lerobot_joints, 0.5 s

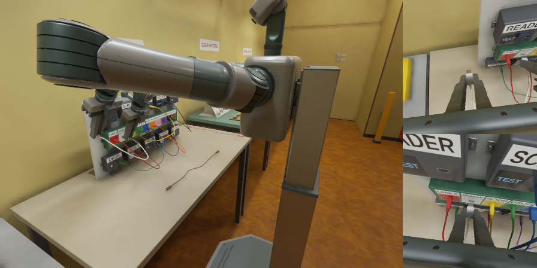R joints 96 -9 -106 82 -112 75 -83, 661 186 197, 50 0 -87, 0 -100 0, 17. L joints 121 65 -124 122 -109 63 -118, 617 376 280, 50 1 -87, 1 -100 0, 17. Torso joints 779. Base. Camera -108 846 564, 45 -82 -35, -88 -48 1
{"right_j1.pos": 96.5, "right_j2.pos": -9.0, "right_j3.pos": -106.2, "right_j4.pos": 81.8, "right_j5.pos": -112.3, "right_j6.pos": 75.5, "right_j7.pos": -82.8, "right_grip.pos": 13, "left_j1.pos": 121.4, "left_j2.pos": 64.8, "left_j3.pos": -123.8, "left_j4.pos": 122.2, "left_j5.pos": -108.8, "left_j6.pos": 62.8, "left_j7.pos": -117.6, "left_grip.pos": 13, "t1.pos": 778.7, "forward.pos": 0.0, "left.pos": 0.0, "turn_left.pos": 0.0}

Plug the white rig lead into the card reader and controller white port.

{"right_j1.pos": 96.0, "right_j2.pos": -9.3, "right_j3.pos": -106.2, "right_j4.pos": 77.9, "right_j5.pos": -111.8, "right_j6.pos": 74.2, "right_j7.pos": -86.1, "right_grip.pos": 0, "left_j1.pos": 121.3, "left_j2.pos": 64.7, "left_j3.pos": -123.8, "left_j4.pos": 122.1, "left_j5.pos": -108.7, "left_j6.pos": 62.7, "left_j7.pos": -117.7, "left_grip.pos": 0, "t1.pos": 778.7, "forward.pos": 0.0, "left.pos": 0.1, "turn_left.pos": 0.0}
